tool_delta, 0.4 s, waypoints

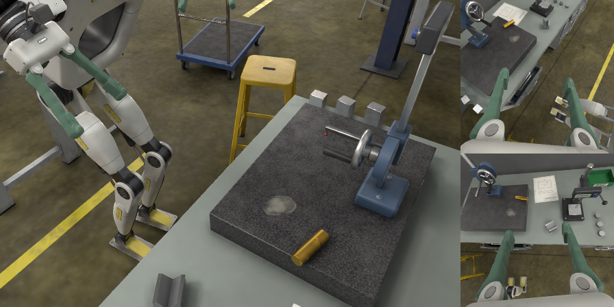R -238 422 572, 63 72 -29, -41 -1 -91, 109. L -65 437 1068, 1 73 -68, -99 11 11, 124. Camera 1694, 0 68 73, 100 0 0

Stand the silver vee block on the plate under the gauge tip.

R464520575507503494499 L500500500
